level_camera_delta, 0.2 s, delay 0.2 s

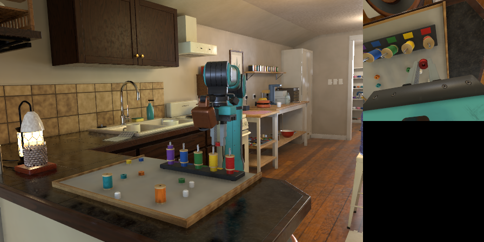R 117 193 1002, -1 100 0, 80 1 -59, 22. Camera 337, 0 12 99, 100 4 0

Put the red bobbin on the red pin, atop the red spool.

R540496514500500499478
